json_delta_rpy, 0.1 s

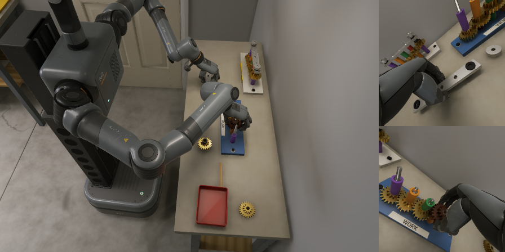R 611 -18 91, 0 0 -100, 100 7 0, 45, tips 16 17 124, 26 77 125, 6 80 125, -15 70 121. L 485 255 26, 0 0 -100, -100 -7 0, 20, tips 17 -27 123, 25 -64 125, 6 -64 125, -14 -64 121. Base. Camera 504 -673 981, -7 57 -82, 99 12 0

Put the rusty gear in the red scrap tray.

{"right": {"position": {"x": -0.1, "y": 0.1, "z": 13.6}, "grip": 0.32}, "left": {"grip": 0.05}}
